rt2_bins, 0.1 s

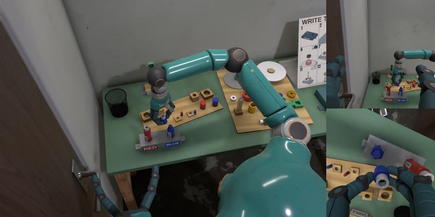R 522 -64 133, -4 -2 -100, 24 97 -3, 20, tips 0 -19 145, 12 19 146, -12 17 147. L 317 295 428, 77 -63 11, -63 -78 -3, 126, tips 0 75 145, 12 -74 147, -12 -74 147. Base. Camera 11 456 1068, 45 -46 -77, -76 -65 -6

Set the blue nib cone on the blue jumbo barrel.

0 125 128 130 130 130 160 245 128 128 128 128 128 128 128 128 128 128 128 128 128 128 128 0 128 128 128 128 128 128 128 128 128 128 128 128
